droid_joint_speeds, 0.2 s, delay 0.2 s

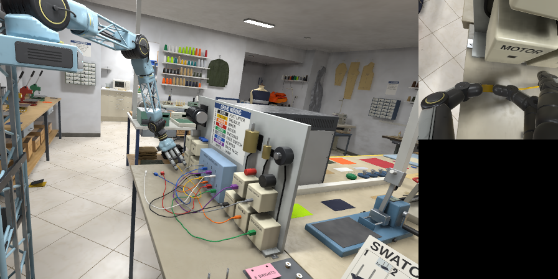R joints -47 89 -7 73 100 -19 32, 695 421 27, 47 -13 -87, 0 -99 15, 18, tips 0 -23 158, 30 107 170, 0 19 160, -30 106 170. Torso joints 949. Base. Camera 230 -982 565, 43 87 -24, 90 -41 11

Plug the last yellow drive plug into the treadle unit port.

[-0.34, 0.00, -0.30, 0.27, -0.57, 0.23, 0.64, 0.98, 0.000, 0.000, 0.000, 0.000, 0.000, 0.000, 0.000, 0.000, 0.000, 0.000, 0.000, 0.000, 0.000, 0.000, 0.000, 0.00]
